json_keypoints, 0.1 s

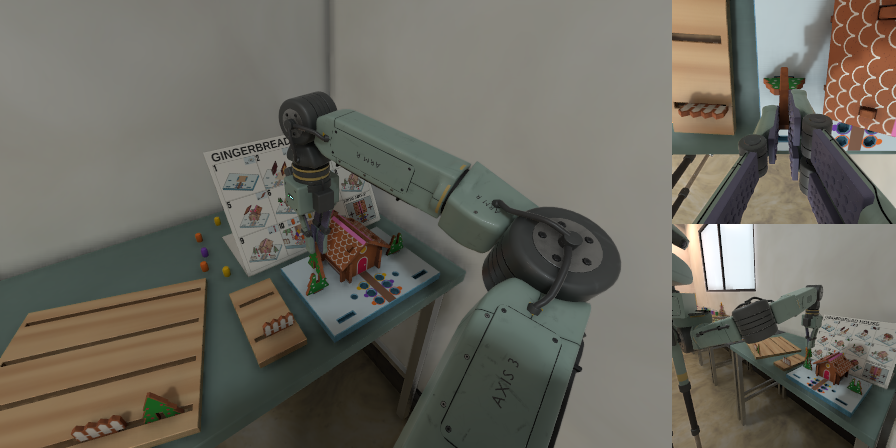R 720 -89 155, 1 0 -100, 37 -93 0, 7. Base. Camera 242 -20 539, 80 -19 -57, -23 -97 0
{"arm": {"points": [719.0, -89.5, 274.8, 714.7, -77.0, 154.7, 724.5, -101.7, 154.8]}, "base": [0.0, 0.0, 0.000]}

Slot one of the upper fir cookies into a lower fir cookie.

{"arm": {"points": [719.7, -90.8, 269.0, 716.0, -80.1, 149.1, 723.3, -98.7, 148.9]}, "base": [0.0, -0.1, 0.000]}
